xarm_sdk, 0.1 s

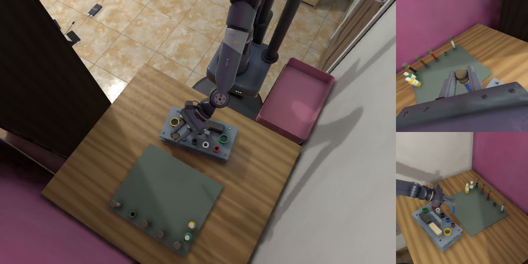R 577 -35 217, 76 -42 -50, -48 -87 0, 26. Base. Camera 824 168 1116, -31 -14 -94, -44 90 1
arm.set_servo_cartesian([577.1, -35.2, 216.6, -179.9, -60.0, -29.1])
arm.set_gripper_position(204)
base.move(0.0, 0.0, 0.0)

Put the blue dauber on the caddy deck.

arm.set_servo_cartesian([539.6, -30.7, 207.5, -180.2, -59.8, -29.1])
arm.set_gripper_position(158)
base.move(-0.1, -0.1, 0.0)
